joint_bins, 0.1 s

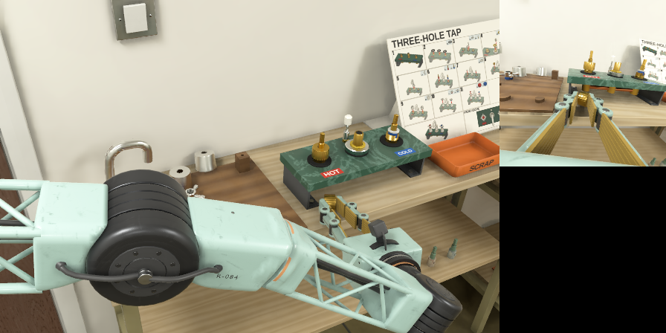R joints 12 96 30 80 87 54, 1108 103 25, 15 97 -18, 99 -16 0, 26. Torso joints 212. Camera 588 -576 720, 35 74 -57, 91 -42 1

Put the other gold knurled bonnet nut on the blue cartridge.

129 128 128 128 129 128 14 128
